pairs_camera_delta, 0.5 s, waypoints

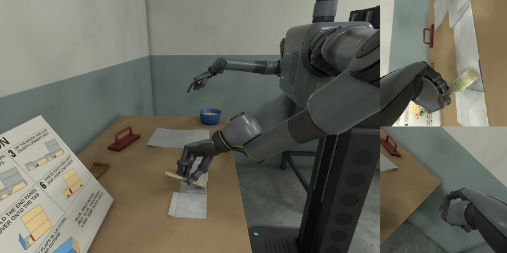R 51 -210 1379, -17 92 36, -99 -15 -6, 0, tips 35 77 94, 30 110 121, 6 40 65, -13 37 59. L -8 151 660, -48 87 -12, 65 26 -72, 7, tips 16 -34 123, 24 -57 125, 6 -59 124, -14 -43 56. Base. Camera 440, -1 -93 -37

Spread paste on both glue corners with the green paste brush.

R: position x=+0 y=+0 z=+1 thumb thumb_x=+1 thumb_y=+0 thumb_z=+1 index index_x=+0 index_y=+0 index_z=+0 middle middle_x=+0 middle_y=+0 middle_z=+0 ring ring_x=+0 ring_y=+0 ring_z=+0 | L: position x=-11 y=-3 z=+9 grip=-7 thumb thumb_x=+3 thumb_y=-19 thumb_z=-7 index index_x=-1 index_y=+11 index_z=-4 middle middle_x=+0 middle_y=+8 middle_z=-4 ring ring_x=+0 ring_y=+0 ring_z=+0 | base forward=+0 left=+0 turn_left=+0.0
